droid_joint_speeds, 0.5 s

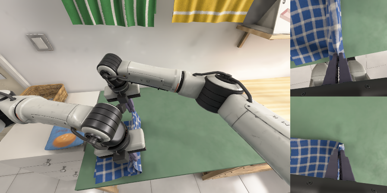R joints 82 -7 -82 72 -112 102 70, 477 67 930, 16 -14 -98, 10 -98 15, 5. L joints 75 30 -86 135 -104 88 112, 271 44 902, 2 -15 -99, 13 -98 15, 4. Torso joints 371. Base. Head 0 45. Camera 152 0 1343, 71 0 -71, 0 -100 0

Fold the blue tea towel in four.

[-0.01, 0.10, 0.01, 0.08, 0.01, 0.02, 0.06, 0.98, 0.00, -0.07, 0.00, -0.06, 0.01, 0.00, -0.06, 0.99, 0.000, 0.000, 0.000, 0.095, 0.00, 0.00]
